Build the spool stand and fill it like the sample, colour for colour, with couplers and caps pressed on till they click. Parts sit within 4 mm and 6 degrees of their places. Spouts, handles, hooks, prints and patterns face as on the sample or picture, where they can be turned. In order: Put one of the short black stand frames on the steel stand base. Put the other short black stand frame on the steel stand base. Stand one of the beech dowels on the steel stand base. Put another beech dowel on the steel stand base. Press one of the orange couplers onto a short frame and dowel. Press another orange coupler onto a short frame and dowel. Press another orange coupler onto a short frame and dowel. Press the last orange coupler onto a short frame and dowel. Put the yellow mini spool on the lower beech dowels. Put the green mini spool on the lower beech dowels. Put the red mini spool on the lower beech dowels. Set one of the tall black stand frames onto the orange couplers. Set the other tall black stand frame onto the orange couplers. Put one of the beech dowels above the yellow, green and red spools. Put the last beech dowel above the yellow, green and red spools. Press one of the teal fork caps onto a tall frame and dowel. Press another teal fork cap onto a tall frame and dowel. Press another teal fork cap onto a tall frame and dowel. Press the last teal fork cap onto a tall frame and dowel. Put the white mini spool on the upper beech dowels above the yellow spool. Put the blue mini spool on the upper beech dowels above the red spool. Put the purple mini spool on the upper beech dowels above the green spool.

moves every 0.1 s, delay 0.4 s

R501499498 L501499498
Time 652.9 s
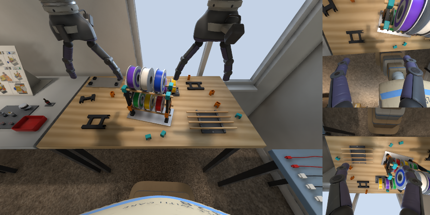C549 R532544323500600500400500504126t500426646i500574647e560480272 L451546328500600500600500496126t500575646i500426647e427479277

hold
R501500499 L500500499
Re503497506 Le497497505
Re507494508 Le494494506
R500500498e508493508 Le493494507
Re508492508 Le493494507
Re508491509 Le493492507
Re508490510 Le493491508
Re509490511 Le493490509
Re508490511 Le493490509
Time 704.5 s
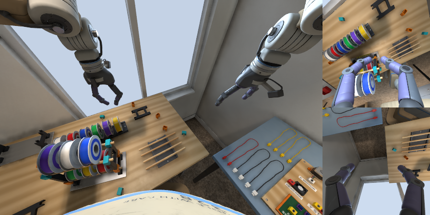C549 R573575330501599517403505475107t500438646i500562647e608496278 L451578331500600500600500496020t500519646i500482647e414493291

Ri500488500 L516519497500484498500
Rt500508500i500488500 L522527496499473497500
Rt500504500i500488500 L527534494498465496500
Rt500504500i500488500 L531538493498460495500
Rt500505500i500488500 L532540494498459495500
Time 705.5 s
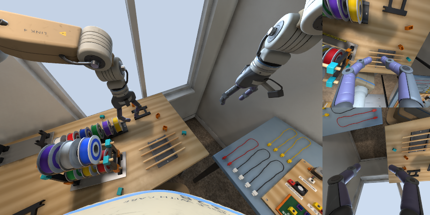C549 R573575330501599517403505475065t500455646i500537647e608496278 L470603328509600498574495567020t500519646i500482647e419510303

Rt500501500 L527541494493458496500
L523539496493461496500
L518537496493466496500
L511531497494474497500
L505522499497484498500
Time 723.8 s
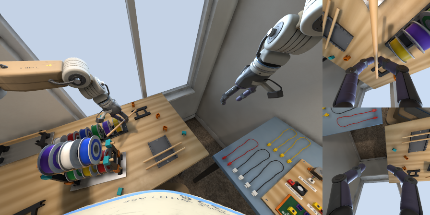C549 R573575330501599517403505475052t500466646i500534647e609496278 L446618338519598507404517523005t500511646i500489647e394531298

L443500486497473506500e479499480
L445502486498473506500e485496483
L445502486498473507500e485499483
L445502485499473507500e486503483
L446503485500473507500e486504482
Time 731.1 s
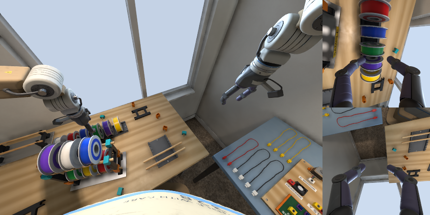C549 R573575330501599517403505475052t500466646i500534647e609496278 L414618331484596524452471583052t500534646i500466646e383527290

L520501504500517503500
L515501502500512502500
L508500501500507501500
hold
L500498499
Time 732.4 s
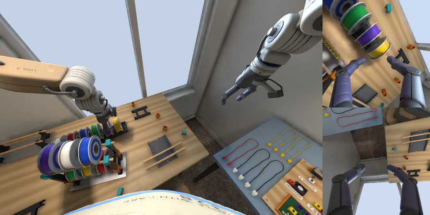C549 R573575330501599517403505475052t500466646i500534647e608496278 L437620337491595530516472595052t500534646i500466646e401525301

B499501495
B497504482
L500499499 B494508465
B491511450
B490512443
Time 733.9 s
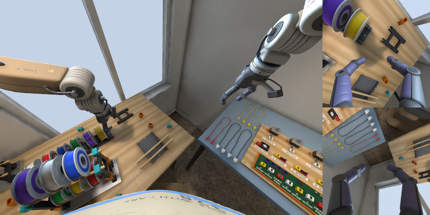C549 R573575330501599517403505475052t500466646i500534647e608496278 L437620337491595530516472595052t500534646i500466646e400526301

L514502503500507502500
L525505506500517504500
L534507508500527506500
L542509510500534508500
L548511511501538509500
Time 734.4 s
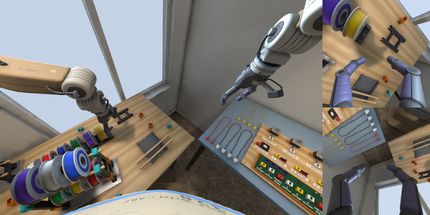C549 R573575330501599517403505475052t500466646i500534647e609496278 L439620337491595530519472594052t500534646i500466646e401526302

L551513512502540510500
L549513512503541511500e544507506
L545515511503540511500e542509503
L542518510504541511500e540512501
L532521507504537511500e528520500
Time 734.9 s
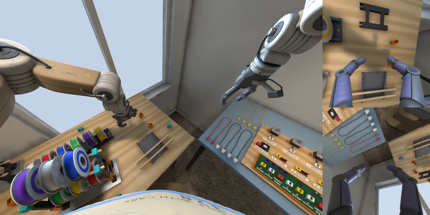C549 R573575330501599517403505475052t500466646i500534647e608496278 L461626343496594534572479566052t500534646i500466646e418529308

L520520505504530509500e513523500
L510518502503519505500e503522500
L502514500501508502500e500517500
L500508499
hold
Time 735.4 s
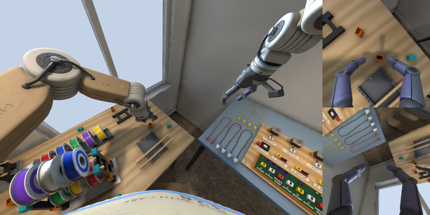C549 R573574330501599517403505475052t500466646i500534647e608495278 L483636349503592539600497501052t500534646i500466646e439535309

hold
hold
hold
hold
L498499499
hold
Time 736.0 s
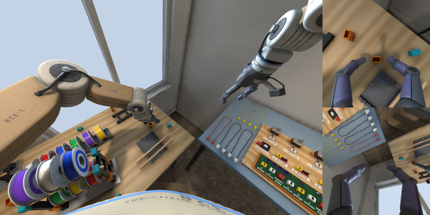C549 R573574330501599517403505475052t500466646i500534647e608495277 L485640349504591540599500489052t500534646i500466646e441541309

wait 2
L499502499501501500500t500495500i500505500
L499506498
L498509498t500495500i500505500
L499511499t500495500i500505500e499514499
L500511499t500495500i500505500e498516499
L499508499t500495500i500505500e498512499
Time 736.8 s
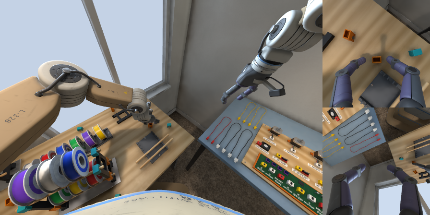C549 R573574330501599517403505475052t500466646i500534647e608495277 L485642349505591541599500488047t500532646i500468646e441542309

L499504498t500495500i500505500
L499501499t500495500i500505500
L499500499t500495500i500505500
Lt500495500i500505500
Lt500499500i500501500
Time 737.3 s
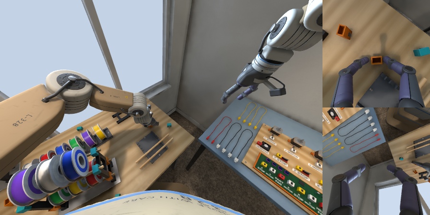C549 R573573330501599517403505475052t500466646i500534647e608495277 L485647349505591541599500488032t500524646i500475646e441547308

Lt500486494i500521492
Lt500473486i500538479
Lt500465479i500548467
Lt500467480
Lt500467480i500548467
L499498499t500467481
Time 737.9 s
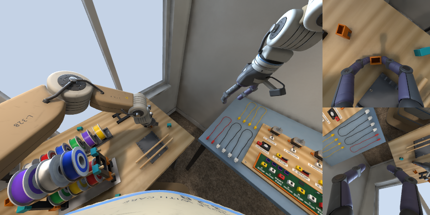C549 R573573330501599517403505475052t500466646i500534647e608495277 L485647349505591541599500488022t500519646i500480647e441548308

L499493499t500468481
L497485498
L490477495499497499500
L481470493498493498500
L466469488495487496500
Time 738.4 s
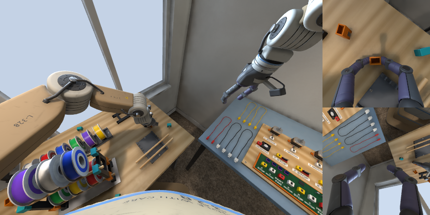C549 R573573330501599517403505475052t500466646i500534647e608495277 L484647349505591541599500488019t500516645i500481646e440547309

L455472484493480495500
L449476482493478496500
L446478481493477496500
L446480481493477496500
L445480481494478497500
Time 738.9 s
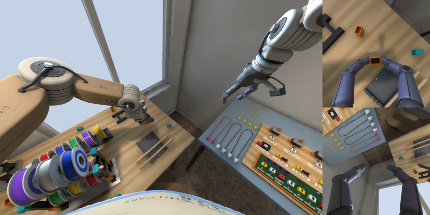C549 R573573330501599517403505475052t500466646i500534647e608495277 L476635346504592538600496499019t500516645i500481646e430539310

L445481481494479498500e459487481
L445483481494479499500e461487478
L443484481495478499500e463490475
L443485481495478499500
L444488482495478500500
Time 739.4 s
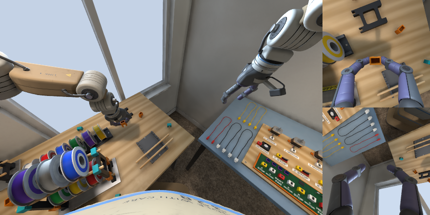C549 R573573330501599517403505475052t500466646i500534647e608495277 L447623336498596527591491541019t500516645i500481646e404530303

L442491482495478501500
L441494483496478501500
L442497483497478501500
L443501483497478502500
L443505484497478503500
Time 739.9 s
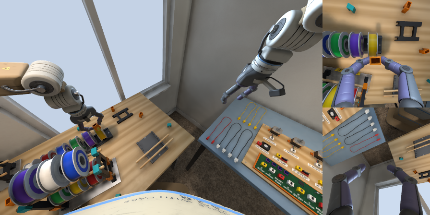C549 R573574330501599517403505475052t500466646i500534647e608495278 L417616327492598516567493574019t500516645i500481646e382526288

L443507484497479503500e489506482
L443508484498479504500e491505484
L444508484498479505500
L445508483498479505500
L445506482499479506500
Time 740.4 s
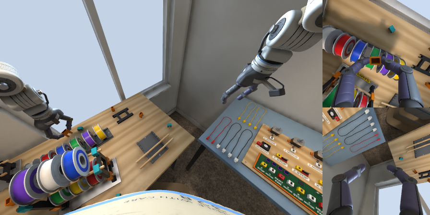C549 R573574330501599517403505475052t500466646i500534647e609495278 L381617317485599503527501596019t500516645i500481646e368531270

L444505480499478507500
L445502479498478508500
L445500477498477509500t500468482i500549466
L449497476498477510500
L453497476498477511500
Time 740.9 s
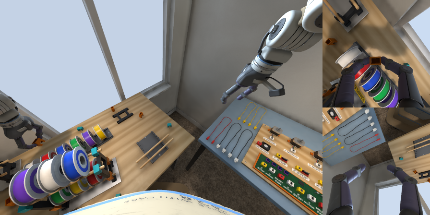C549 R573574330501599517403505475052t500466646i500534647e609495278 L350622308479597492486505599019t500516645i500481646e365534264

L461503479498481510500
L473508485498488508500
L484510491499493505500
L493510496500498503500
L499506498
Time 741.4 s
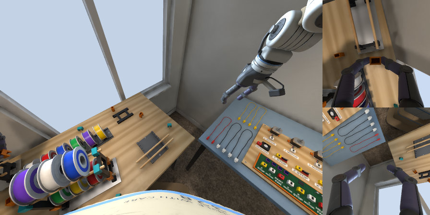C549 R573574330501599517403505475052t500466646i500534647e609495278 L323622295472594478447504585019t500516645i500481646e366537268

hold
hold
hold
hold
hold
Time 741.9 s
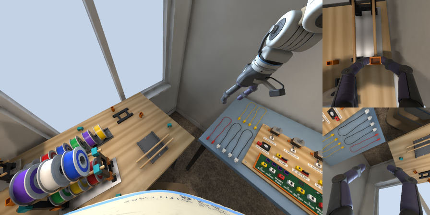C549 R574574330501599517403505475052t500466646i500534647e609495278 L314628291468591473437501578019t500516645i500481646e369542273

L503497499
L504497499
L503497499500499500500
hold
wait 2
L500500497499500501500
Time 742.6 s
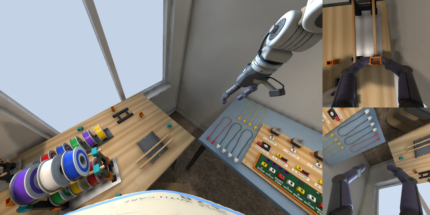C549 R574574330501599517403505475052t500466646i500534647e609495278 L315628291468591473437501578019t500516645i500481646e369542273

L500502496498501502500
L500501497
L501499498
hold
hold
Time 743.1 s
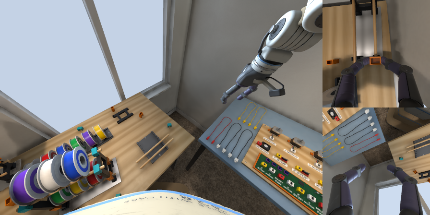C549 R573574330501599517403505475052t500466646i500534647e609495278 L315628291467590472437501578019t500516645i500481646e370542274

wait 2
L501499498499499500500
L501500498498499501500
L502501498498500502500
L502502498t500469483i500549465
L502503498
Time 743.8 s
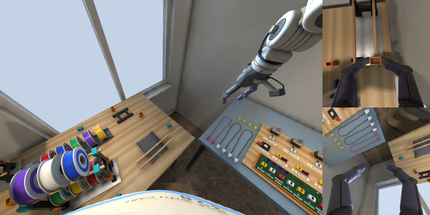C549 R573574330501599517403505475052t500466646i500534647e609495278 L314629291466590472438501578019t500516645i500481646e370543274

L502503498
L502504499
L502505499
L501506498
L501503498
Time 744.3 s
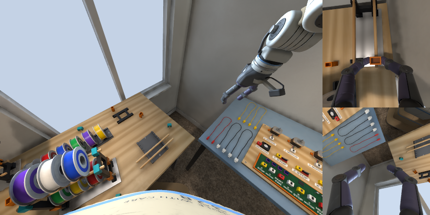C549 R573574330501599517403505475052t500466646i500534647e609495278 L314630290465588469437502578019t500517645i500481646e372545277

L502501498
hold
hold
hold
L502502498
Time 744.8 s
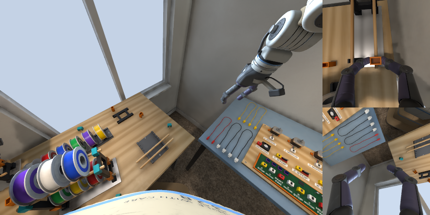C549 R573574330501599517403505475052t500466646i500534647e609495278 L314633290465588469437502578019t500517645i500481646e373547277

L502505498
L503506498
L502508498
Lt500466480i500547469
hold
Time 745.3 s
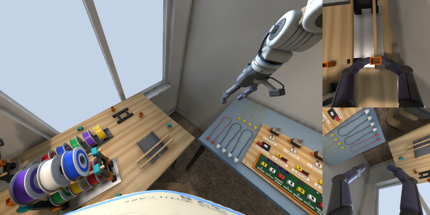C549 R573574330501599517403505475052t500466646i500534647e609495278 L314634290465588469437502578019t500517645i500481645e372548278

hold
L501501497t500474487i500538480
L501497497t500491497i500515496
L500497497500500499500t500501500i500499500
L501497498t500503500i500498500
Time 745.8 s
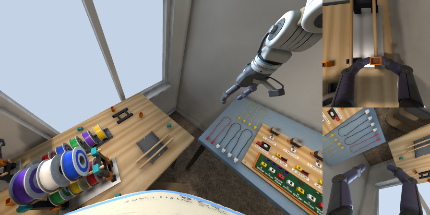C549 R573574330501599517403505475052t500466646i500534647e608495278 L314635291464588469437501578019t500517645i500481645e372549279

Lt500505500i500496499
Lt500515500i500487500
L502492499i500486500
L503486499t500509501i500491501
L507479501501500500500
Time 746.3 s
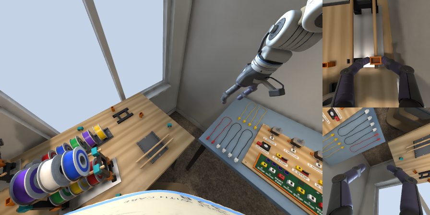C549 R573574330501599517403505475052t500466646i500534647e609495278 L314634290465589469437502578025t500520645i500478646e373548278

L514475503503500500500
L527477509506501499500
L538482516509501498500
L545487521510501498500
L549492525509501498500
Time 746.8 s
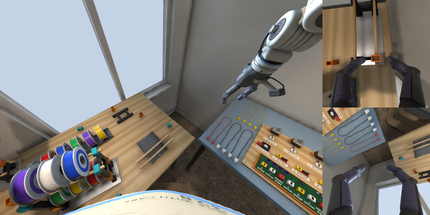C549 R574574330501599517403505475052t500466646i500534647e609495278 L316628292465589471437501578052t500534646i500466647e371544275

L548496525508501497500
L545497523507501496500
L536498518505500497500e505495510
L528499515504500498500e505495511
L519499511503500498500
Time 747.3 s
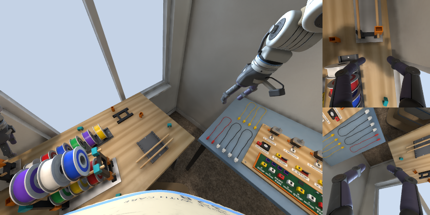C549 R574574330501599517403505475052t500466646i500534647e609495278 L338621303467593487439490579052t500534646i500466647e365537264

L512500507502500498500
hold
hold
L501498499
hold
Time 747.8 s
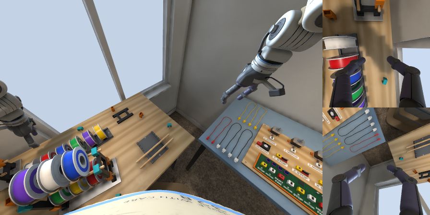C549 R573574330501599517403505475052t500466646i500534647e609495278 L354621313471595495439485578052t500534646i500466647e367535268

B500500498
B502498489
B506494473
B510491457
B513488445
B514487441
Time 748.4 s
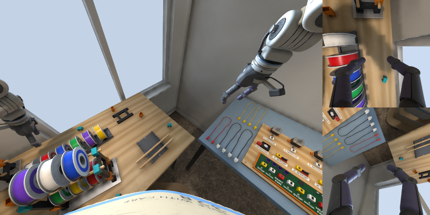C549 R573574330501599517403505475052t500466646i500534647e609495278 L354621313471596495439485578052t500534646i500466647e367535268

B512489446
B510491455
B506494472
hold
hold
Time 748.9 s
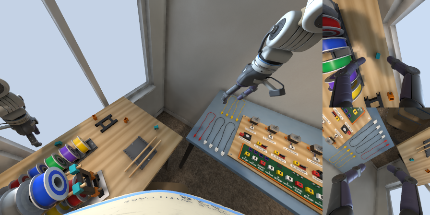C549 R574574330501599517403505475052t500466646i500534647e610495276 L354621313471596495439486578052t500534646i500466647e368535271

hold
hold
hold
hold
hold
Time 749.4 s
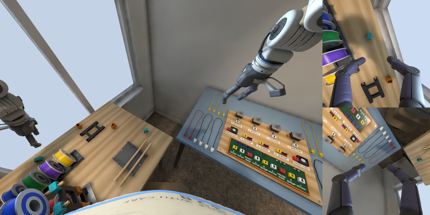C549 R573573330501599517403505475052t500466646i500534647e609495277 L354621313471596495439485578052t500534646i500466647e366535268

hold
L503500504
L507501511501500499500
L511503520503500498500
L514506529504500496500
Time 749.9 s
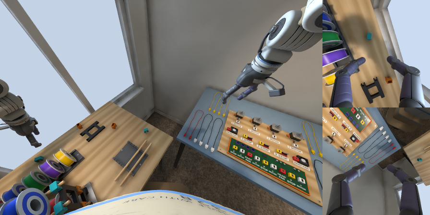C549 R573574330501599517403505475052t500466646i500534647e609495278 L354621313471596495439485578052t500534646i500466647e367535268

L518510539505500495500
L521513545507500494500
L522516547508501494500
L520519545508501494500
L515521534507500494500
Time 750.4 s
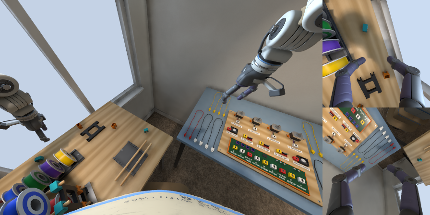C549 R573574330501599517403505475052t500466646i500534647e609495278 L358623322475597498438485577052t500534646i500466647e370535275

L509521521506500495500
L504517510504500497500
L501512502
L501506499
hold
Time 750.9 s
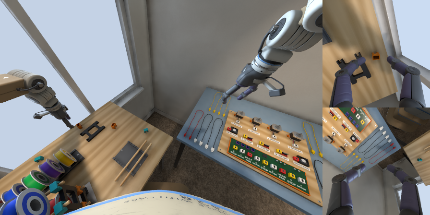C549 R573574330501599517403505475052t500466646i500534647e609495277 L368634346486599510437484576052t500534646i500466647e382542290

hold
hold
hold
hold
hold
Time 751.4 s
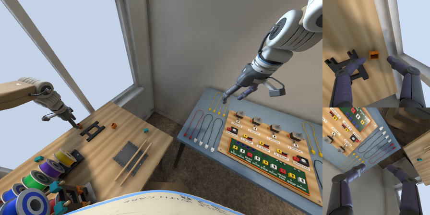C549 R573574330501599517403505475052t500466646i500534647e609495277 L369640349489599513436483575052t500534646i500466647e385547291

hold
L501501498500501500500t500495500i500505500
L501505497
L501509497t500494500i500505500
L501511498t500494500i500505500
L501510499501501500500t500494500i500505500
L502507498t500494500i500505500
L501503498t500494500i500505500
L501501498t500494500i500505500
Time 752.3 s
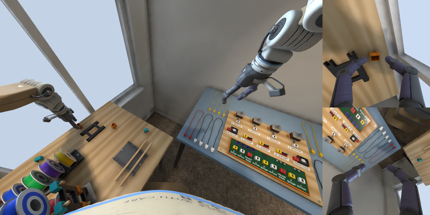C549 R573574330501599517403505475052t500466646i500534647e609495277 L369643349489599513437483576043t500529646i500470647e385548291

Lt500494500i500505500
Lt500497500i500502500
Lt500486494i500520492
Lt500474486i500538479
Lt500466478i500549466
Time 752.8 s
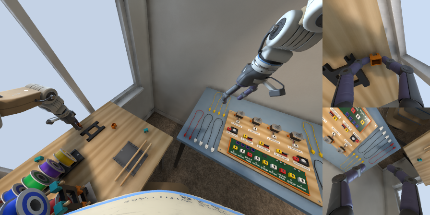C549 R573574330501599517403505475052t500466646i500534647e609495277 L369648349489598514438483576025t500519647i500478647e386551292

Lt500467480i500549467
hold
hold
L501492499
L501484498
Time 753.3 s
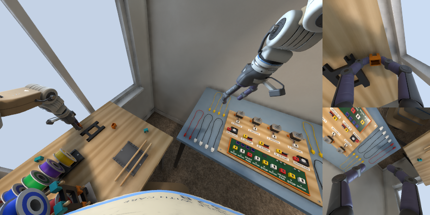C549 R573574330501599517403505475052t500466646i500534647e609495277 L369648349489598514438483576020t500515645i500479646e386551292

L501473494
L500464488
L499456479501500501500e475473478
L497454472501501502500e474472471
L496460471
